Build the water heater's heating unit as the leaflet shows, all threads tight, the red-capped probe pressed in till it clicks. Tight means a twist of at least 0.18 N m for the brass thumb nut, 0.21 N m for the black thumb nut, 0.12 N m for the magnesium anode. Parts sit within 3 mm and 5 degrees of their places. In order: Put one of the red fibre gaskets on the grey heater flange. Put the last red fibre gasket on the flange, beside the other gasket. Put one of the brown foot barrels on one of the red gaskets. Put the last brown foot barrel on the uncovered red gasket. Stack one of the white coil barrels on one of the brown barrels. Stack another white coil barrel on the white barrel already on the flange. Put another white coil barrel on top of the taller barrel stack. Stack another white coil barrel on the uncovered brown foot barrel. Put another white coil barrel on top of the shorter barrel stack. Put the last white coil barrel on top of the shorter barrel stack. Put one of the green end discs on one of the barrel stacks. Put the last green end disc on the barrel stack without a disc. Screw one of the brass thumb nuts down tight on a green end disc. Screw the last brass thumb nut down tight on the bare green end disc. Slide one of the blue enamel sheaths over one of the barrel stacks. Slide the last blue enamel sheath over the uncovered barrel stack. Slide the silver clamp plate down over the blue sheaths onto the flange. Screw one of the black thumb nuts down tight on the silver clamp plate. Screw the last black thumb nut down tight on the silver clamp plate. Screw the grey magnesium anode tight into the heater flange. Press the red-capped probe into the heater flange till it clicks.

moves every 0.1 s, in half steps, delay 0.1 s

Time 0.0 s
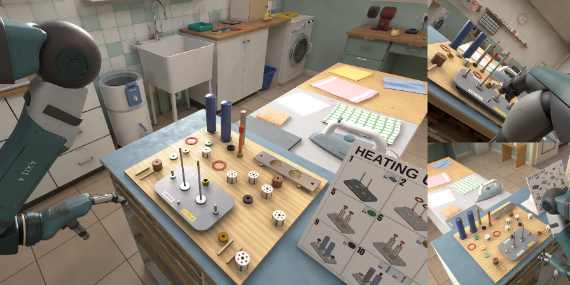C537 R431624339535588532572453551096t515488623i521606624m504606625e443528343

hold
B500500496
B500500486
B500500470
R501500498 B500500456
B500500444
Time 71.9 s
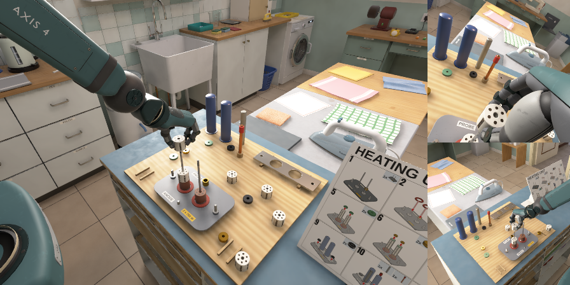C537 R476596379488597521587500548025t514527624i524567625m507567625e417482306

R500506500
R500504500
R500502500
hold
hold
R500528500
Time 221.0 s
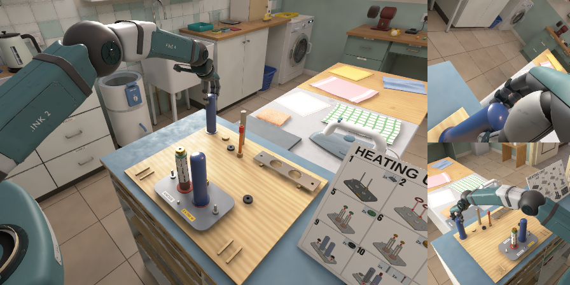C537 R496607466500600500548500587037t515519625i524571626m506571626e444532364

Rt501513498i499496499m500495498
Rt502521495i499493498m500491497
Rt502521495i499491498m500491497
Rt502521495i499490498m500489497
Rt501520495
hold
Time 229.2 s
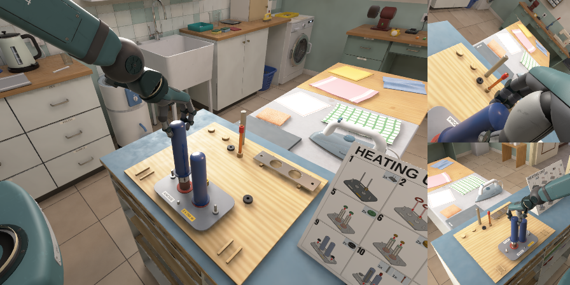C537 R476586380500600501566499575034t515521624i524570625m506571626e412481302

R502498500
R502502500
R502506500
R500510500
R500510500
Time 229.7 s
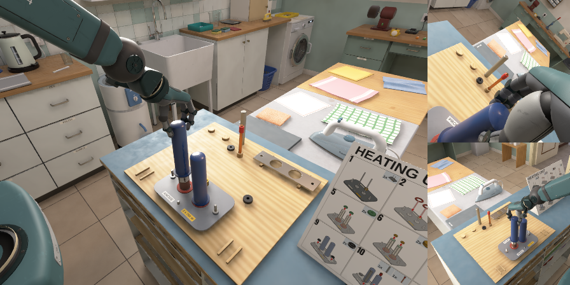C537 R476586380500600501566500575034t514521624i524570625m506571626e413481302

hold
Rt503520495
hold
R500508500
R500502500
R500496500
R500500500
R500504500
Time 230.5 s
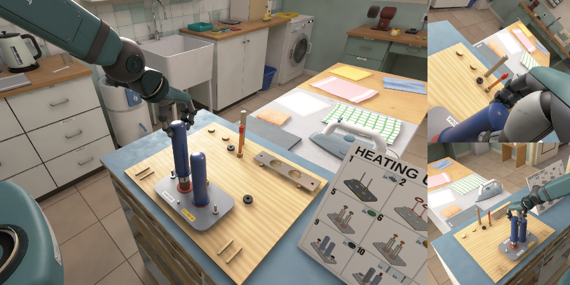C537 R476586380500600500566500575034t515521624i524570625m506570625e412481302

R498508500
R500510500
R502506500
hold
hold
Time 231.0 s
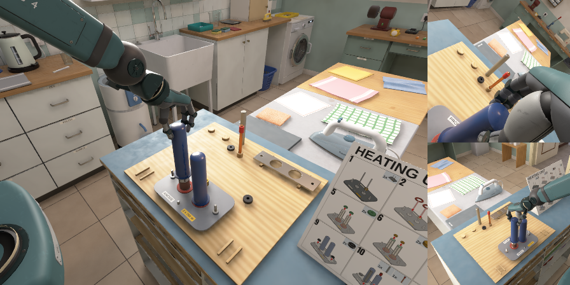C537 R476587380500600500566500575035t515521624i524570625m506570626e413481303

hold
hold
R498520500
R498544500
R500560502
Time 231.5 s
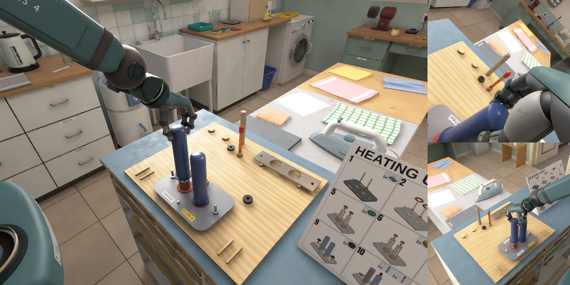C537 R476590380500600500566500575035t515521624i524570625m506570626e414481304

R501558502
R499550498
R499540498
R500526500
hold
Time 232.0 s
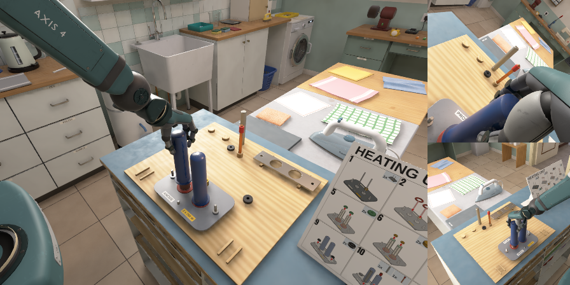C537 R476601380500600501566499575034t516521624i524570625m506569625e420483311

Rt500521495i500491497m499492497
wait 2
R500506500
R500502500
R500498500
R502496500
